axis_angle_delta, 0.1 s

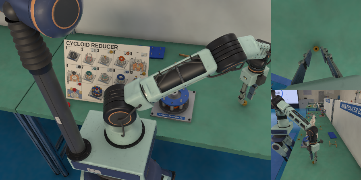R 413 -453 52, 0 0 -100, 67 -74 0, 40. Base. Camera -479 -244 1024, 64 23 -74, 25 -96 -8

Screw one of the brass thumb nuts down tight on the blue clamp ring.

position: 0.2 0.0 -1.0
base: 0.0 0.0 0.0
